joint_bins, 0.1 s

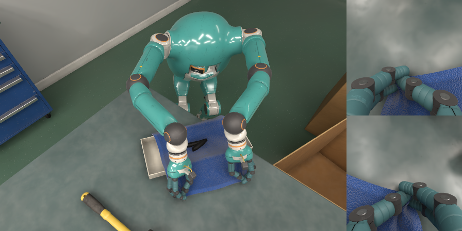R joints 127 52 -71 55 -104 68 -89, 821 -196 19, 55 5 -83, 46 -85 25, 0, tips 0 0 144, 12 1 145, -12 12 146. L joints 138 22 -84 33 -107 81 -52, 784 29 18, 48 20 -85, -2 -97 -24, 0, tips 0 -2 143, 12 -1 146, -12 -15 145. Torso joints 210. Camera 1039 -243 773, -60 5 -80, 9 100 -1

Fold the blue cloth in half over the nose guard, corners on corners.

129 127 128 126 129 130 130 0 128 128 128 128 128 128 128 128 128 128 129 129 128 129 128 130 0 128 128 128 128 128 128 128 128 128 128
